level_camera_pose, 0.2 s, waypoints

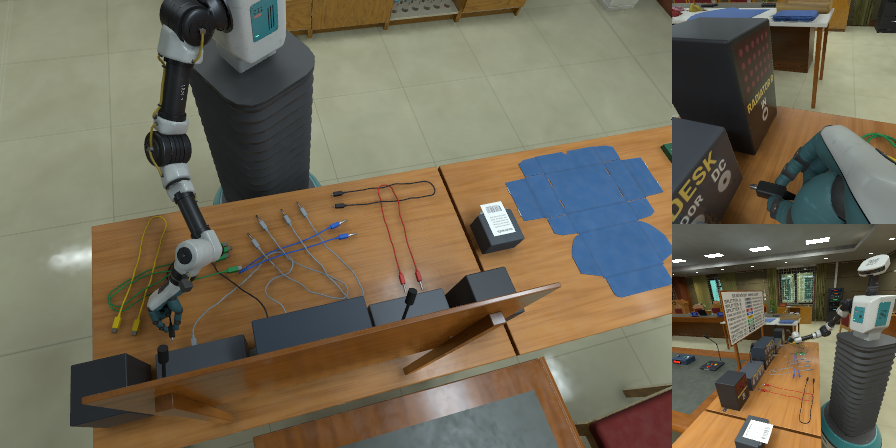R -347 1168 261, 15 79 -60, -97 0 -24, 1, tips 16 36 124, 16 59 125, 7 45 63, -10 43 56, -22 41 51. Base. Camera 1231, 7 89 45, 100 -8 0
R413792315515579440403500476001t500500500i500500500m500500500r500500500l500500500 B500500500

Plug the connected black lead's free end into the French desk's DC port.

R414794311515579440403500476000t504526488i505473488
